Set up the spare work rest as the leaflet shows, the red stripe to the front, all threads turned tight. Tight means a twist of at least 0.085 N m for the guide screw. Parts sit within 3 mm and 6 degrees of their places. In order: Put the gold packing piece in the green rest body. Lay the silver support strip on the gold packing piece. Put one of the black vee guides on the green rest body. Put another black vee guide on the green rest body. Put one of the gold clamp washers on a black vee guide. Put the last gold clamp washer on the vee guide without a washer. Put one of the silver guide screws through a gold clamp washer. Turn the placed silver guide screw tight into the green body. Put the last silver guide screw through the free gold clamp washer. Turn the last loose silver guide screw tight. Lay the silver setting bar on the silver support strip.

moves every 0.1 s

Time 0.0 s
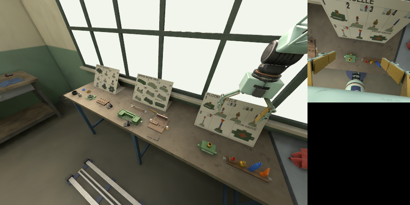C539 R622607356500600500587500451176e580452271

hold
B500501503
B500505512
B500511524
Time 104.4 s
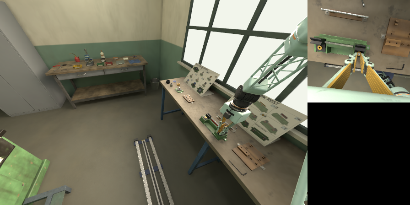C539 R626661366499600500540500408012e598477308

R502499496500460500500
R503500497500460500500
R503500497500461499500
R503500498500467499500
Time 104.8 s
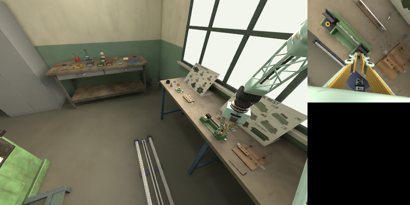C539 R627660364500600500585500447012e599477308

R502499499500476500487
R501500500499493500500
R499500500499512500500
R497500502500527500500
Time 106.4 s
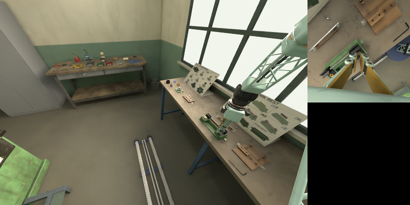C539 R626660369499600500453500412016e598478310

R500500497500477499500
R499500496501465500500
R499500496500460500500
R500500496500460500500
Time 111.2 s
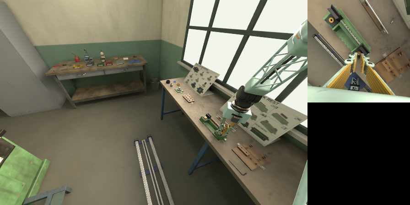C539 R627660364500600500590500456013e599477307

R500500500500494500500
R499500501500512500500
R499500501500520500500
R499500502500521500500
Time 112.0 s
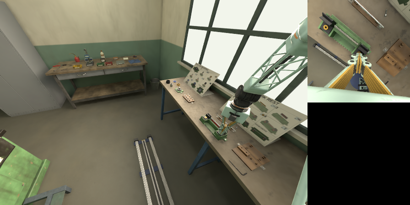C539 R627660365500600499576499435000e598477308

R500500500500500500500
hold
hold
hold
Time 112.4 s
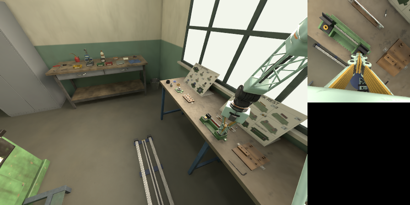C539 R627660365500600499576499435000e598477308

hold
R500500500500500500514
hold
hold
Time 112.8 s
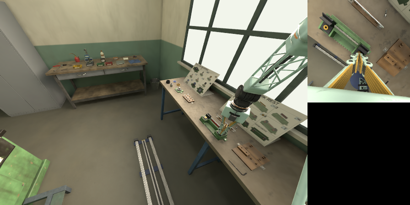C539 R627660365500600499576499435011e598477308

hold
hold
hold
R500500500500499500500
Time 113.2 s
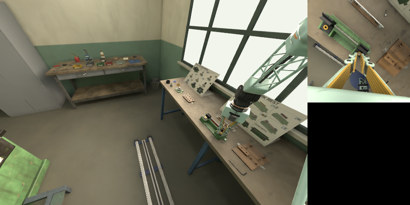C539 R627660365500600499576499435014e598477308

R500501500500495500500
R501502499500491500500
R501502499501490500500
R501501499501491500500
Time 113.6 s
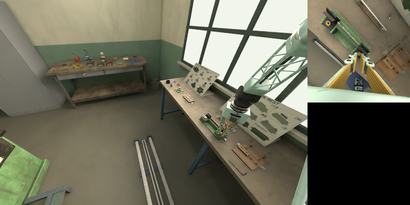C539 R627661365500600500584500445014e598477308

R500500499500495500500
hold
hold
hold
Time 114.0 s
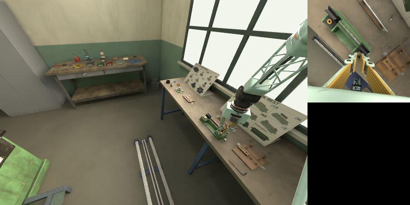C539 R627661364500600500585500447014e598477308

hold
hold
R500501500
hold
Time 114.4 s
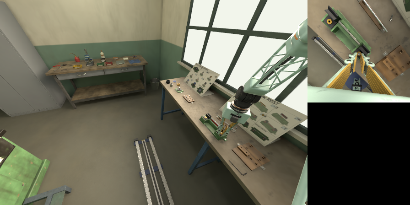C539 R627661364500600500585500447014e598477308

hold
hold
R500500500500500500486
hold
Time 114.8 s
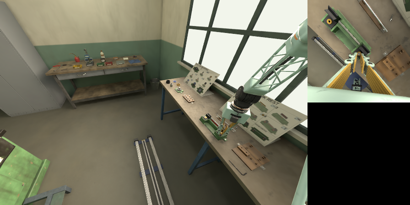C539 R627661364500600500585500447009e598477308

hold
hold
hold
hold
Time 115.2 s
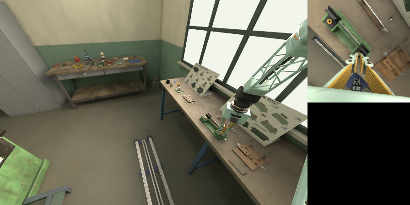C539 R627661364500600500585500447007e598477308

hold
hold
R499500501500512500500
R498500502500523500500
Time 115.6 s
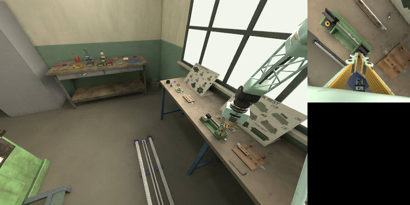C539 R627661365500600499578499438007e598477308

R498500502500527500500
R499500502501526501500
R499500501501517501500
hold
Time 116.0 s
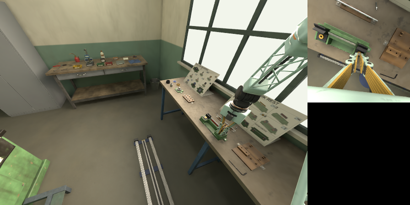C539 R626661365499600500557500418008e598477308

R500501500
hold
R501501500500500501510
R501501500500500501505
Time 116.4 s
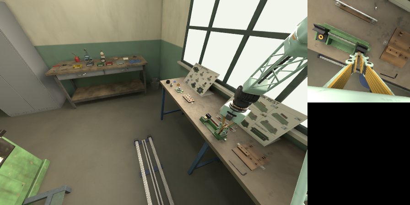C539 R626661365500600500556500417009e598477308

R501501500500500500500
R500501500
hold
hold
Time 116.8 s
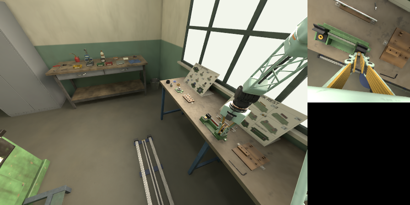C539 R626661365500600500556500417013e598477308

R500485500
R504471502
R522471510500497500500
R544485521500494500500
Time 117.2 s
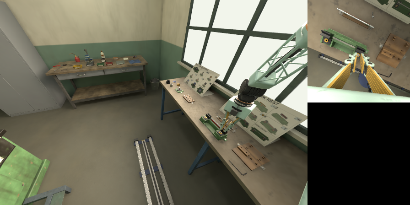C539 R633651369501600500559500419013e597473304

R559497527499492501500
R563503528500491500500
R565511530500491499500
R564515529501492499500
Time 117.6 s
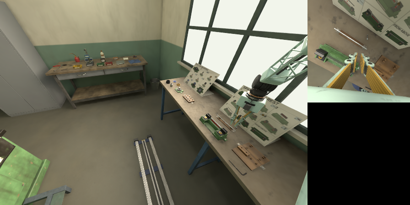C539 R656652379499600499568500427013e612485310

R561519527501492498500
R554522523502493498500
R539521518502495497500
R525517511502497497500
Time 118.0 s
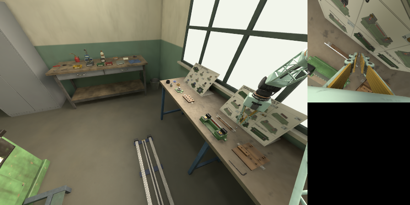C539 R679661390498600498575500434013e626501317

R511509505502498497500
hold
hold
hold
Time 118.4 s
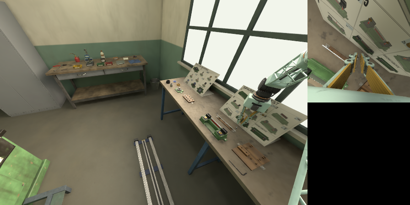C539 R681662391500600500576500435013e628502318

hold
hold
R496508494
R491516488500499500500
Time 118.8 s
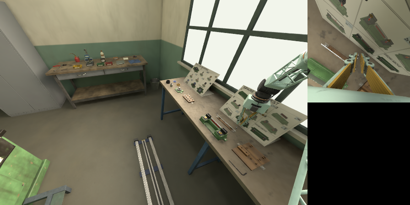C539 R681664390500600500576500435013e628502318

R488520485500498500500
R487520485500498500500
R492518491
R497514497
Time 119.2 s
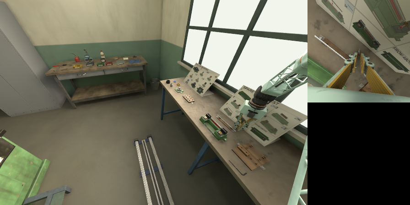C539 R676673384500600500578500437013e628503319

R500508500
hold
hold
R500501500500500500487
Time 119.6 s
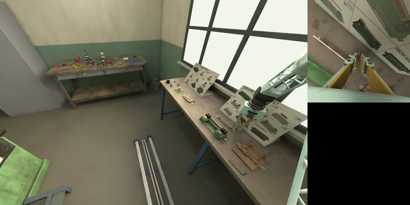C539 R676674384500600500578500437013e628504319

hold
hold
hold
hold
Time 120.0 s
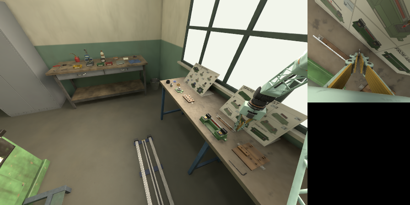C539 R676674384500600500578500437008e628504319

hold
hold
hold
R500487500
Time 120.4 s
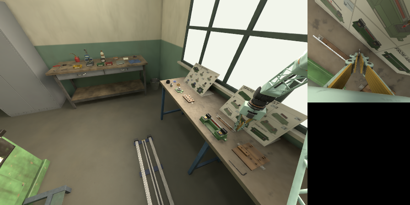C539 R676674384500600500578500437008e628504319

R499472500499498500500
R490459503492490500500
R480457506484481499500
R470458510475472496500
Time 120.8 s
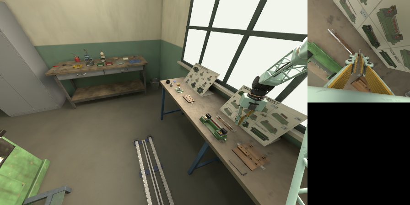C539 R670656386502599487589492455008e621498318

R464460511470465494500
R463468512468464492500
R464474511469465490500
R465481512470465488500
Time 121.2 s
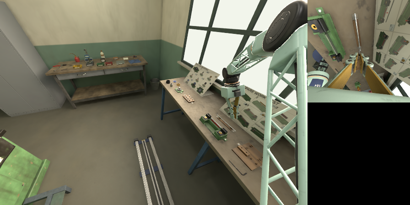C539 R655643390528585456596475513008e600503334

R464485512472464487500
R464490513473464485500
R464492513475464484500
R463497514477463483500
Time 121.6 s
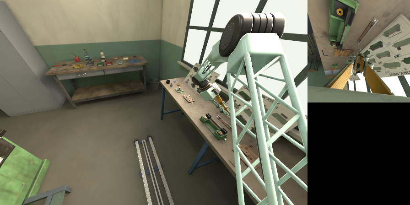C539 R640638396568558455568474568008e574509346

R461503513478461481500
R460508514480459481500
R461514515483459481500
R463520514486462483500
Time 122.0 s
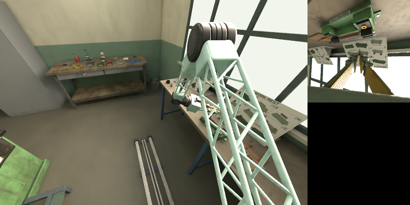C539 R623643402596526494510486599008e547515352

R466527513488466485500
R471530510491471488500
R480527507495479492500
R488519504497488495500
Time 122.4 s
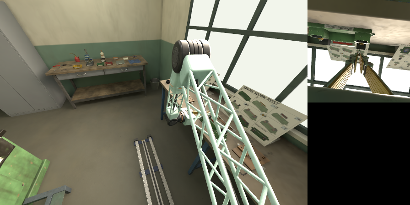C539 R612654405595511529471499596008e535527358

R495509502498495498500
hold
hold
R501501500500500501500
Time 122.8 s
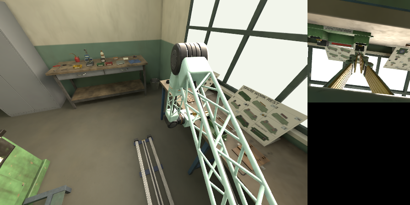C539 R612655406594511531468500595008e534530359

hold
hold
hold
hold
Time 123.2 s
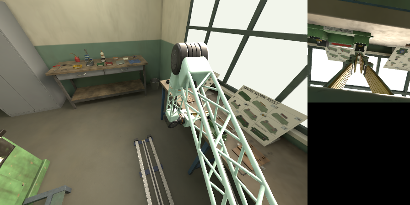C539 R612655406594511531468500595008e534530359

hold
R500503500499500500500
R500507500498500499500
R501508500
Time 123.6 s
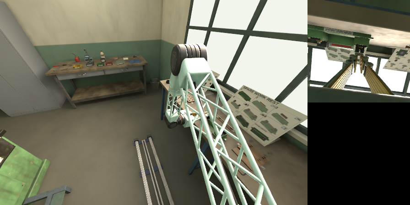C539 R612657406594511531468502595008e534531360

R500507500
R500504500
hold
hold
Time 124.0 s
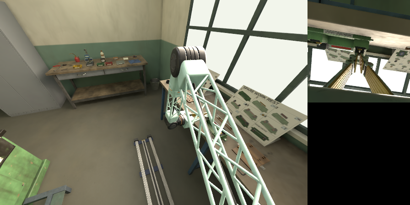C539 R612659406594511531468502595008e534533361

hold
hold
R500502500
R500506499
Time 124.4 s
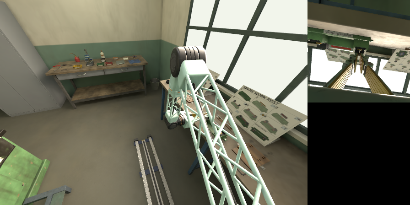C539 R612659406594511531468502595008e534533361

R500510500
R500508500
R500503500
hold
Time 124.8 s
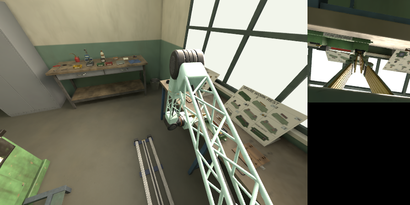C539 R612661406594510531468502595008e534536362

hold
R500495500
R500488500
R500484499
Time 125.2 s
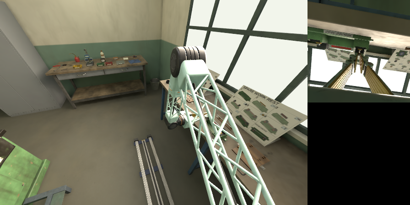C539 R612658406594511531468502595008e534533361

R500486500
R500492500
hold
hold
